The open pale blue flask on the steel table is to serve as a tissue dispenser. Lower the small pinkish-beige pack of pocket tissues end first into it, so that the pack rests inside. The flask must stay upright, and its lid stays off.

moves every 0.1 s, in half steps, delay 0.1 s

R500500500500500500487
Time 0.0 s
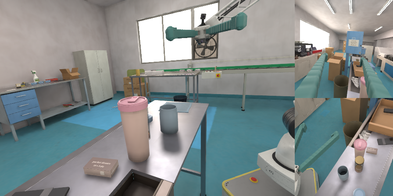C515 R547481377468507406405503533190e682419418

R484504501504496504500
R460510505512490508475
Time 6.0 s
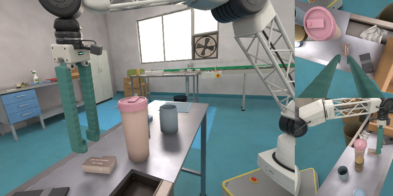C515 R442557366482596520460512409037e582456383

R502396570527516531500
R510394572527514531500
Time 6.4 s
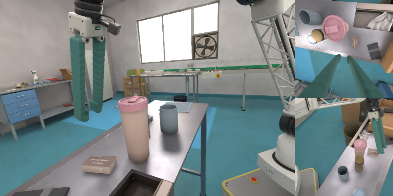C515 R444538379467587537449517416037e600444384

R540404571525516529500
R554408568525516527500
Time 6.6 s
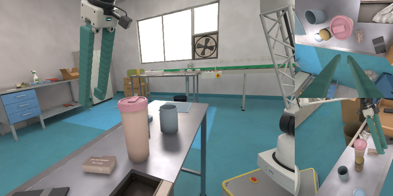C515 R450526389459578548441518421037e610439385

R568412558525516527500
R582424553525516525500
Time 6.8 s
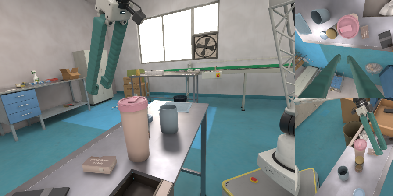C515 R455519393455571554437518425037e620434386

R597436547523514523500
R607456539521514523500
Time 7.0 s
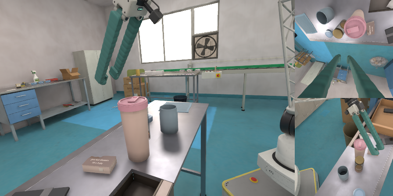C515 R468511399451560563431517430037e631430388

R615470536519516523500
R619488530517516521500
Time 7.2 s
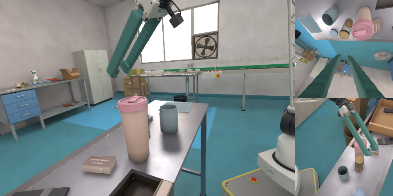C515 R477509402449553568427515433037e641426390

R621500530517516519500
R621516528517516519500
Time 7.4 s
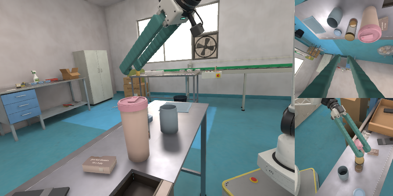C515 R490508405448544573423513437037e650424392

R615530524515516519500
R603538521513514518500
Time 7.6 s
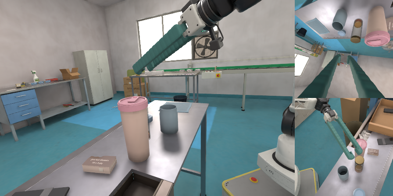C515 R502511407447534578420510441037e655423392

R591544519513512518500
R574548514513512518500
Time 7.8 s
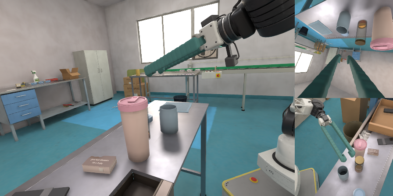C515 R512515409446526580418506443037e657423392

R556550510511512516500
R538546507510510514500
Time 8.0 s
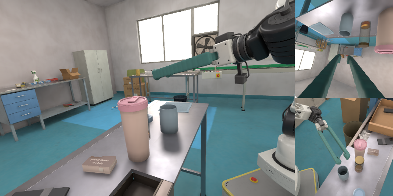C515 R518520410446518583416503445037e654424388

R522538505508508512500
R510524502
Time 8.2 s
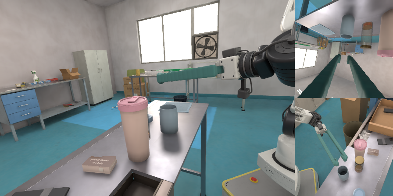C515 R520524411447512584415500447037e650425384

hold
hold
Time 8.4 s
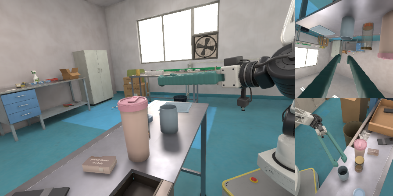C515 R521525411448511585415500448037e648426382

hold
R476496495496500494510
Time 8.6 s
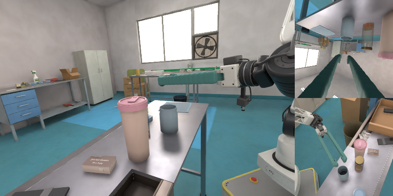C515 R521525411448512585415500448037e648426382

R446488490492500488521
R418480483489498480500
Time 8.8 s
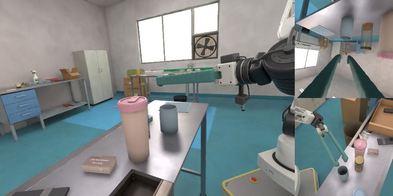C515 R515524410449516585414502448037e647426383

R399476477485494473531
R387476474481492471500
